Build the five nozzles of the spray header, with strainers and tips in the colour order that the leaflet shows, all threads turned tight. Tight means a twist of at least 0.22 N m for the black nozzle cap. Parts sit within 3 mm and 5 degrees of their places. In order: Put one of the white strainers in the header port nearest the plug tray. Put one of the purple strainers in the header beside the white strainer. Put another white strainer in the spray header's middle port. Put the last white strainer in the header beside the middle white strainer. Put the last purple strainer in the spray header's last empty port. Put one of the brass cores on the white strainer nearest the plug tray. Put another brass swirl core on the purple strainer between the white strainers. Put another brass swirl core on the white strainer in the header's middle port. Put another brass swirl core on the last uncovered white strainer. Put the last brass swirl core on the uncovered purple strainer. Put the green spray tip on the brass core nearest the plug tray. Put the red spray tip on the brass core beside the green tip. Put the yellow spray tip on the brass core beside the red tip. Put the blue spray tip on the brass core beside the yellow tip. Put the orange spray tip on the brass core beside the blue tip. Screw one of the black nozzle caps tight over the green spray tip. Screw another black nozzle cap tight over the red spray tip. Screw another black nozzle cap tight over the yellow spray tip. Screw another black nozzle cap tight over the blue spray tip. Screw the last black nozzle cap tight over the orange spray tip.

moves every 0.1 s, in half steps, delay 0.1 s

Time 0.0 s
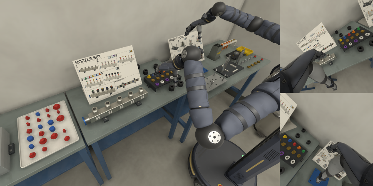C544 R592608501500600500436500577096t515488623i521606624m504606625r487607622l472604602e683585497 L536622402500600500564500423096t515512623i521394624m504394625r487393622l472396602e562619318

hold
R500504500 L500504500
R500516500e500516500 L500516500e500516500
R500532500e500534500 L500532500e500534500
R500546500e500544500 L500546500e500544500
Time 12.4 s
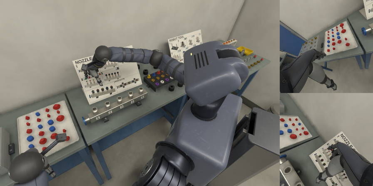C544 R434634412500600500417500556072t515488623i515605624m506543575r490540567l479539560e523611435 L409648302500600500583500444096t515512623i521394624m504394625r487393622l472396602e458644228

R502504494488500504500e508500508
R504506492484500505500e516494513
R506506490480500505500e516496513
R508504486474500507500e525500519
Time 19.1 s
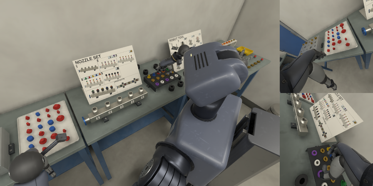C544 R543663464500600500403500525021t516521606i517571607m506543574r490540566l479539559e639616428 L409648302500600500583500444096t515512623i521394624m504394625r487393622l472396602e458644228

R500522500t501500500i500502500m500500501r500500501l500500501
R500518500
R500514500
R500512500
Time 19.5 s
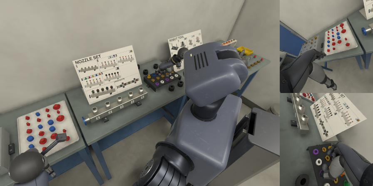C544 R543667464500600500403500525022t517521606i517572607m506543575r490540566l478539560e639615428 L409648302500600500583500444096t515512623i521394624m504394625r487393622l472396602e458644228

R500516500m500500499
R500520500
R500516500e500506498
R500510500
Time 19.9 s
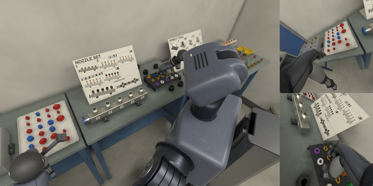C544 R543670464500600500403500525022t517521606i517573607m506543574r490540567l478539560e639616428 L409648302500600500583500444096t515512623i521394624m504394625r487393622l472396602e458644228

R500504500
R502504498
hold
R500500500
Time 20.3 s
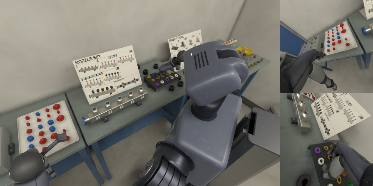C544 R543671464500600500403500525022t517521606i517573607m506543574r490540567l478539560e639616428 L409648302500600500583500444096t515512623i521394624m504394625r487393622l472396602e458644228

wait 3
R498508500
R498518500
R498526500
R500528502
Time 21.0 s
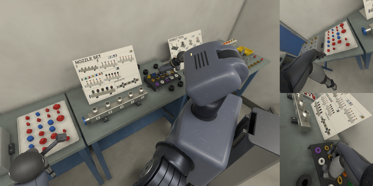C544 R542673464500600500403500525022t517521606i517573607m506543574r490540567l478539560e639616429 L409648302500600500583500444096t515512623i521394624m504394625r487393622l472396602e458644228

R500528500
R500526500
R500524498
R500518500
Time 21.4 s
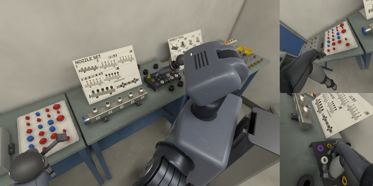C544 R542679464500600500403500525022t517521606i517573607m506543574r490540567l478539560e638615430 L409648302500600500583500444096t515512623i521394624m504394625r487393622l472396602e458644228

R500512500
R500510500
Ri500500501
hold
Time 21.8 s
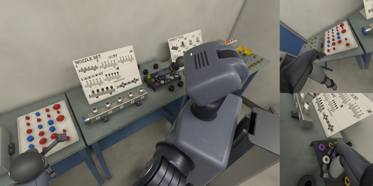C544 R542681464500600501403500525022t517521606i517572606m506543574r490540567l478539560e637615430 L409648301500600500583500444096t515512623i521394624m504394625r487393622l472396602e458644228

Rt499500501
Ri499500502
Ri499501502
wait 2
R504506498498502498500t500505500i500496501
R506504498t501505500
hold
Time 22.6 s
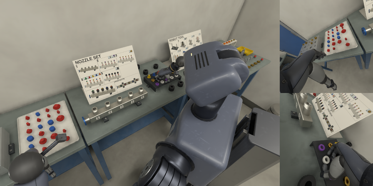C544 R542681464500600500403500526019t516523606i517571607m506543574r490540567l478539560e638615430 L409648302500600500583500444096t515512623i521394624m504394625r487393622l472396602e458644228

R504504498500500500500i501496501
Rt500501500i500496501
Rt500502500i500495500
Rt500501500i499500500
